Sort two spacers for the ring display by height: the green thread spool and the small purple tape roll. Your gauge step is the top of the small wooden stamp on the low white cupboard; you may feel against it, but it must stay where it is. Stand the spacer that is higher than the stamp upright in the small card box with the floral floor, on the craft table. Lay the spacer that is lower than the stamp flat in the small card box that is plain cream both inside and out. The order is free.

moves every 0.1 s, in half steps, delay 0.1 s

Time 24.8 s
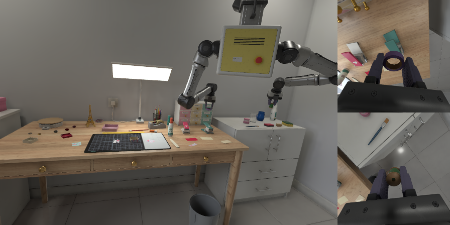C512 R712538593510592537596500474027e763476519 L594561619500600500597500474041e536540566

R500500500
hold
B499502501
B497505503
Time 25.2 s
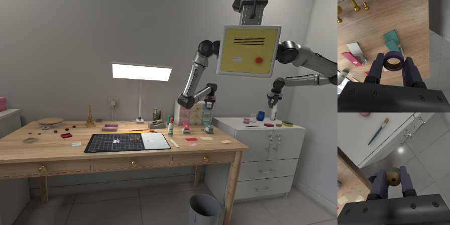C512 R712538593510592537596500474027e763476519 L594561619500600500597500474041e536540566

B495509506
B492513508
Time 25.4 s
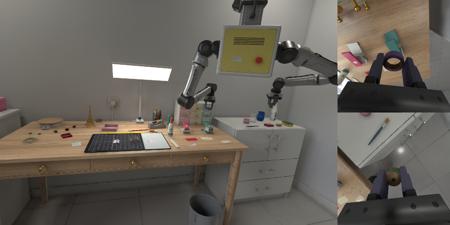C512 R710538593510592537597500474027e761476520 L592561618500600500597500474041e534540565

B490518510
B488522512
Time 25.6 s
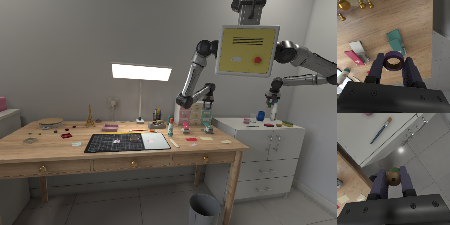C512 R706538593509592537597500475027e757476521 L588561617500600500597500476041e530540563

B486526515
B484529517
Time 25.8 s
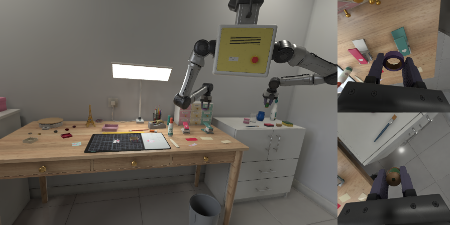C512 R700538594509592537597500477027e752476523 L581561616500600500597500477041e523540560

B483533519
B481537521
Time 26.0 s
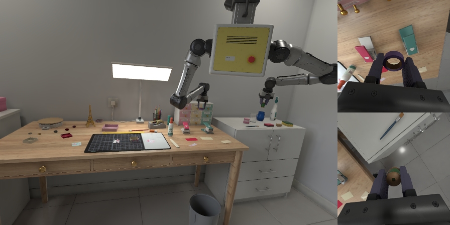C512 R694538594508592537598500479027e749476524 L574561614500600500598500479041e520540558

B480542523
B479546525
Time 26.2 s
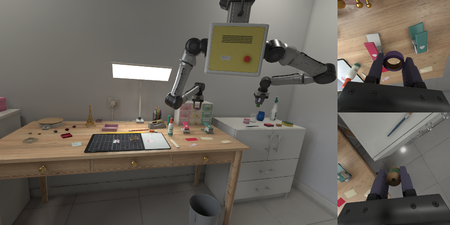C512 R681538595507592538598500483027e736476527 L561561610500600500599500483041e505540551

B478549526
B477553528
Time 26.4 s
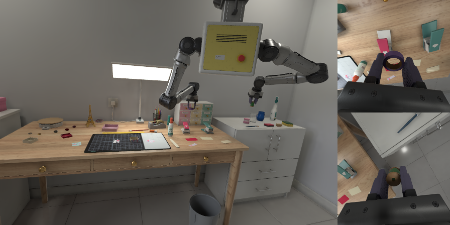C512 R667538596505592538599500486027e725476530 L547561607500600500599500486041e494540545

B477557529
B477560531
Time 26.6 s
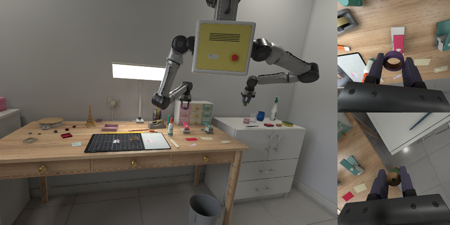C512 R653538596504592538600500490027e712476533 L532561602501600500600499490041e480540539

B477563532
L500500500 B478566534
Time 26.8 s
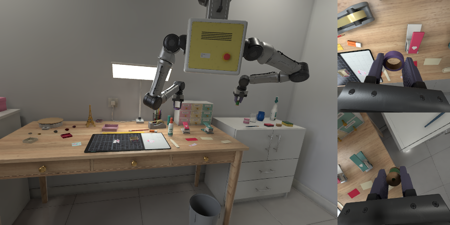C512 R636538597502592538600500495027e698476536 L515561597500600500600500495041e466540531

B479569535
B480572536
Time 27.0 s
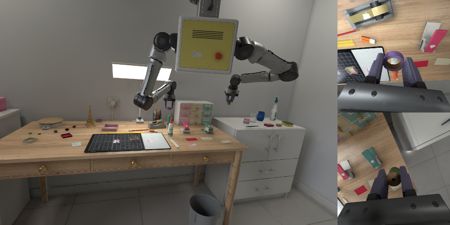C512 R618539597500592538600500500027e682476540 L497561592500600500600500500041e451540524

B481574536
B482576536
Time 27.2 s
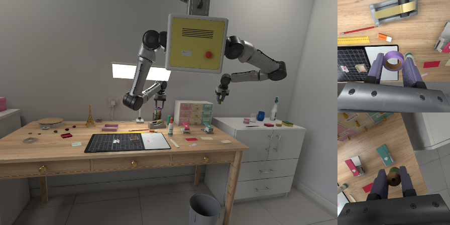C512 R598538597498592538600500505027e665476544 L477561586500600500600500505041e435540515

B484578537
B487579538
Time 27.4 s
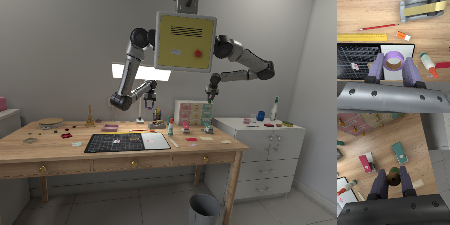C512 R578538596496592538600500510027e647476547 L458561579500600500600500510041e419540507

B489579538
B490579538
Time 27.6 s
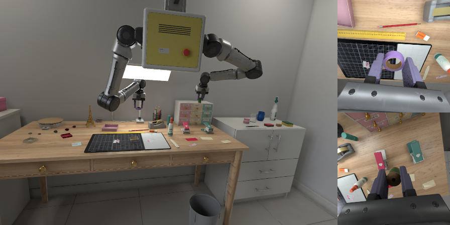C512 R556539596494592538599500515027e628476551 L437561572500600500599500515041e403540498

B493579537
B495579537
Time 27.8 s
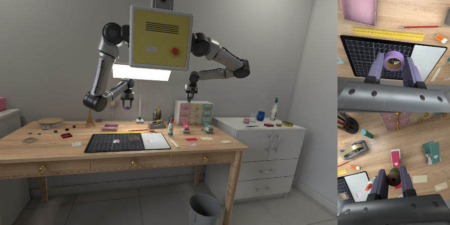C512 R535539595492592537598500521027e609476554 L418561564500600500598500521041e387540489

B497578537
B499577536
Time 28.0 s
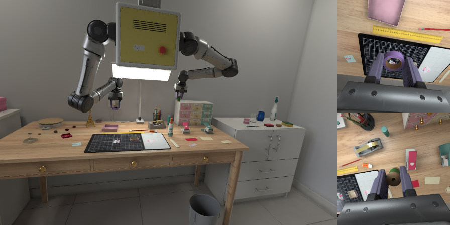C512 R519538594491592537597500524027e599476555 L403561559500600500597500525041e379540485

B502574535
B503572535
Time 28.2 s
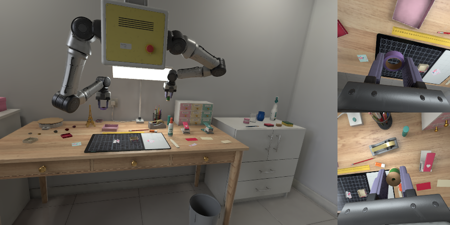C512 R493539592488592536595500531027e571476560 L379561550500600500595500531041e357540472

B504570534
B506567532
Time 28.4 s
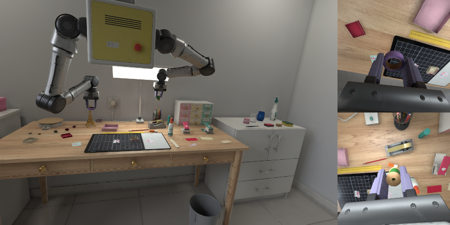C512 R473538591487592536594500535027e553476562 L362561543500600500593500535041e343540464

B508564531
B509560530
